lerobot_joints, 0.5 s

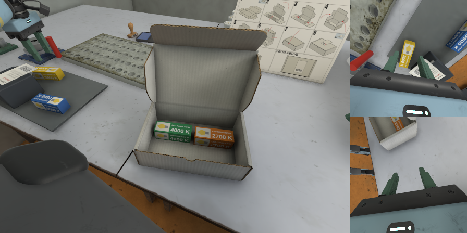R joints 145 42 -98 89 -52 77 -56, 560 -145 914, -9 49 -87, 98 18 0, 55. L joints 134 73 -77 38 -104 104 -95, 436 763 864, 0 -1 -100, -85 -52 0, 50. Torso joints 246. Base. Head 33 48. Camera 228 43 1143, 56 37 -74, 55 -84 0
{"right_j1.pos": 145.3, "right_j2.pos": 41.6, "right_j3.pos": -98.3, "right_j4.pos": 88.8, "right_j5.pos": -51.9, "right_j6.pos": 76.6, "right_j7.pos": -55.7, "right_grip.pos": 50, "left_j1.pos": 134.4, "left_j2.pos": 73.3, "left_j3.pos": -77.0, "left_j4.pos": 37.9, "left_j5.pos": -104.2, "left_j6.pos": 104.4, "left_j7.pos": -95.4, "left_grip.pos": 46, "t1.pos": 245.6, "forward.pos": 0.0, "left.pos": 0.0, "turn_left.pos": 0.0, "pan.pos": 33.0, "tilt.pos": 47.9}

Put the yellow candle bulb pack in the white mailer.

{"right_j1.pos": 145.3, "right_j2.pos": 41.6, "right_j3.pos": -98.3, "right_j4.pos": 88.8, "right_j5.pos": -51.8, "right_j6.pos": 76.6, "right_j7.pos": -55.7, "right_grip.pos": 50, "left_j1.pos": 132.2, "left_j2.pos": 74.0, "left_j3.pos": -77.0, "left_j4.pos": 38.6, "left_j5.pos": -103.1, "left_j6.pos": 102.6, "left_j7.pos": -95.0, "left_grip.pos": 46, "t1.pos": 245.6, "forward.pos": -0.2, "left.pos": 0.0, "turn_left.pos": 0.0, "pan.pos": 33.0, "tilt.pos": 47.9}
